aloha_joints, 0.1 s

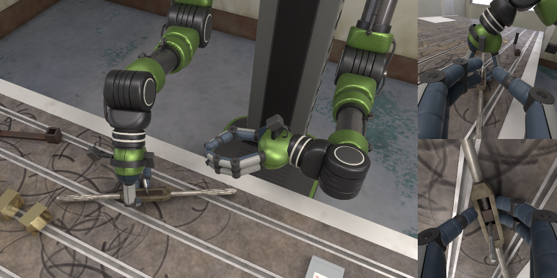R joints -10 29 79 7 -68 170, 692 -97 867, 0 0 -100, -94 -35 1, 22, tips 0 -20 145, 12 17 146, -12 21 145. L joints 5 17 84 89 -108 14, 612 38 988, 46 -88 -11, -88 -47 0, 13, tips 0 15 146, 12 -14 147, -12 -15 146. Torso joints 592. Camera 1023 231 1533, -60 -30 -75, -44 90 0
[0.095, 0.299, 1.460, 1.545, -1.890, 0.242, 0.10, 0.000, 0.015, 0.146, 0.012, -0.014, 0.147, -0.012, -0.015, 0.146, -0.181, 0.505, 1.375, 0.119, -1.194, 2.960, 0.17, 0.000, -0.020, 0.145, 0.012, 0.017, 0.146, -0.012, 0.021, 0.145, 0.592]

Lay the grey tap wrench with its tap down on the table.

[0.094, 0.298, 1.462, 1.547, -1.890, 0.241, 0.10, 0.000, 0.015, 0.146, 0.012, -0.014, 0.147, -0.012, -0.015, 0.146, -0.186, 0.498, 1.367, 0.098, -1.174, 2.987, 0.06, 0.000, 0.009, 0.131, 0.012, -0.007, 0.134, -0.012, -0.005, 0.134, 0.592]
